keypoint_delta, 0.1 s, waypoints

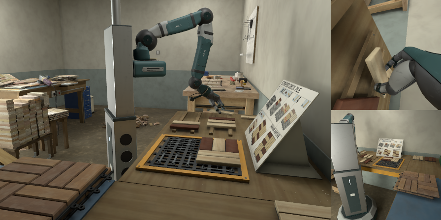R 335 316 1386, 49 78 -39, 64 -1 77, 26, tips 15 18 124, 16 74 125, 6 44 66. Base. Camera 366, 0 22 98, 100 0 0

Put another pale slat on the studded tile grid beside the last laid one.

R499470425463518516456516479t501515497i501486497m500501497 B500500500
